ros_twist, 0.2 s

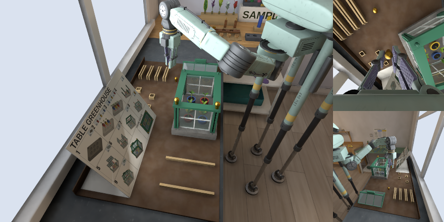R 642 -200 217, 1 0 -100, -49 87 -1, 19. Base. Camera 939 649 750, -22 -69 -69, -94 33 -2

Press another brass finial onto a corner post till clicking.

twist: {linear: {x: -0.131, y: 0.127, z: 0.093}, angular: {x: 0.00, y: 0.00, z: 0.00}}
gripper: {position: 0.000}
cmd_vel: {linear: {x: 0.000, y: 0.000}, angular: {z: 0.00}}
